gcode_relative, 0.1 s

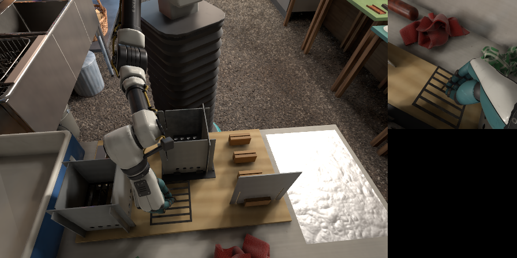R 580 -455 106, -1 39 -92, 88 -44 -19, 0, tips 15 40 124, 21 54 126, 4 51 125, -12 52 122, -28 49 110. Base. Camera 809 -530 710, -51 37 -78, 59 81 0

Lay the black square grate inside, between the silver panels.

G4 P0
